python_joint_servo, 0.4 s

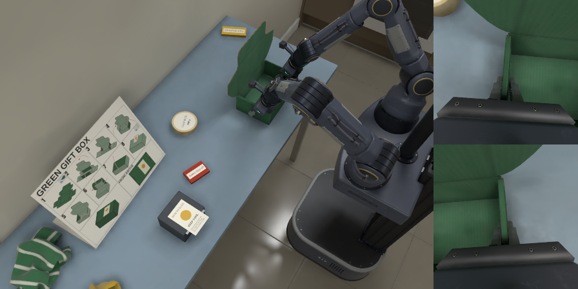R joints -27 47 -18 104 -51 15 58, 548 -103 29, 44 1 -90, 3 -100 0, 9. L joints 1 45 15 106 -84 33 80, 543 124 30, 44 1 -90, 2 -100 0, 16. Torso joints 517. Base. Camera 138 986 1284, 30 -44 -85, -83 -56 0
right.servo_j([-0.469, 0.818, -0.315, 1.817, -0.882, 0.256, 1.007])
right.gripper.move(0.009)
left.servo_j([0.009, 0.777, 0.265, 1.853, -1.470, 0.570, 1.400])
left.gripper.move(0.016)
torso.move(0.517)
base.move(0.000, 0.000, 0.000)

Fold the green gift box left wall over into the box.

right.servo_j([-0.467, 0.821, -0.317, 1.818, -0.885, 0.248, 1.006])
right.gripper.move(0.005)
left.servo_j([0.013, 0.779, 0.260, 1.854, -1.476, 0.565, 1.402])
left.gripper.move(0.007)
base.move(0.000, 0.000, 0.001)
